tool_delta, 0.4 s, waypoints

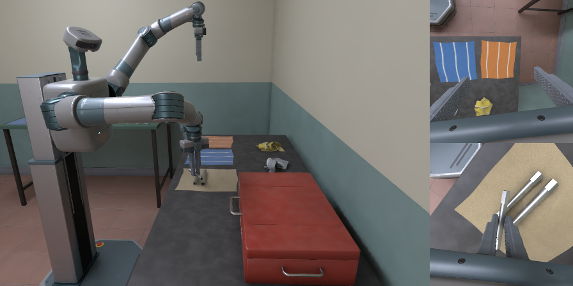R -97 567 1272, 0 100 0, 85 0 52, 14. L -98 57 1826, -2 98 21, -10 -21 97, 128. Base. Camera 625, 0 31 95, 100 1 0

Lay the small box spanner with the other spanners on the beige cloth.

R520524500500500537487 L500500500500500500500 B500500500
